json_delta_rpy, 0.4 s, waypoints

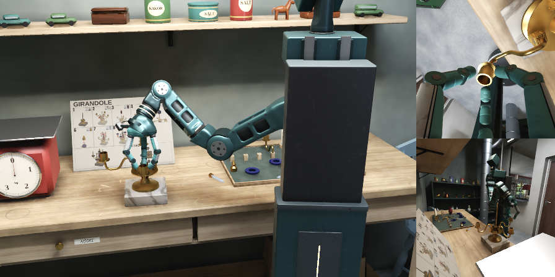R 99 530 185, -21 -2 -98, 60 -79 -12, 36, tips 0 -27 152, 23 13 152, -23 13 153. Base. Camera -1246 215 761, 94 7 -34, 7 -100 -1

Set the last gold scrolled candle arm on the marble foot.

{"arm": {"position": {"x": 46.9, "y": -18.3, "z": 67.7}, "rotation": {"roll": 0.5, "pitch": -0.2, "yaw": -0.1}, "grip": 0.26, "thumb": {"thumb_x": 0.0, "thumb_y": -0.1, "thumb_z": 0.0}, "index": {"index_x": 1.2, "index_y": 0.5, "index_z": 0.1}, "middle": {"middle_x": -0.8, "middle_y": 0.6, "middle_z": -0.7}}}
